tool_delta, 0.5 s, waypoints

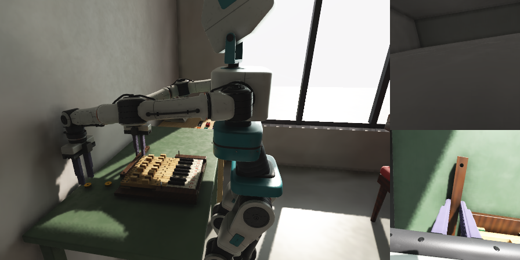R -294 499 1011, 0 100 0, 99 0 -17, 21. L -452 478 751, 0 100 0, 18 0 98, 44. Base. Camera 525, 0 34 94, 100 1 0

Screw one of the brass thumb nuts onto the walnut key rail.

R471552424500500500490 L500500500 B500500500
